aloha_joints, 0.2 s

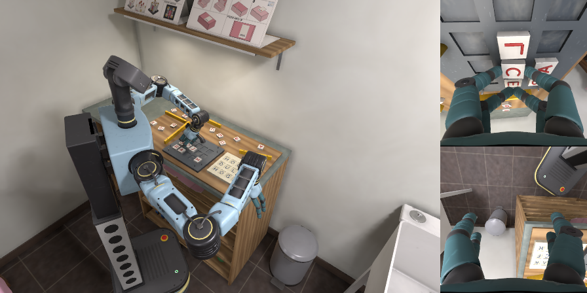R joints 103 82 -95 120 -85 96 97, 392 -344 163, 0 0 -100, -50 86 0, 112, tips 19 -66 131, 19 66 131, -19 66 131, -19 -66 131. L joints 88 48 -104 115 -92 101 -87, 356 235 51, -25 35 -90, -90 -44 8, 30, tips 19 23 130, 19 -24 131, -19 -7 126, -19 6 126. Torso joints 710. Base. Camera -15 -844 967, 37 68 -64, 90 -44 5
[1.536, 0.836, -1.815, 2.008, -1.608, 1.770, -1.513, 0.27, 0.019, 0.023, 0.130, 0.019, -0.024, 0.131, -0.019, -0.007, 0.126, -0.019, 0.006, 0.126, 1.796, 1.439, -1.658, 2.087, -1.476, 1.674, 1.696, 1.00, 0.019, -0.066, 0.131, 0.019, 0.066, 0.131, -0.019, 0.066, 0.131, -0.019, -0.066, 0.131, 0.710, 0.000, 0.000, 0.000]

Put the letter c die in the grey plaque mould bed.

[1.535, 0.837, -1.816, 2.007, -1.608, 1.770, -1.514, 0.35, 0.019, 0.028, 0.130, 0.019, -0.029, 0.131, -0.019, -0.016, 0.128, -0.019, 0.016, 0.128, 1.796, 1.439, -1.658, 2.087, -1.476, 1.674, 1.696, 1.00, 0.019, -0.066, 0.131, 0.019, 0.066, 0.131, -0.019, 0.066, 0.131, -0.019, -0.066, 0.131, 0.710, 0.000, 0.000, 0.000]
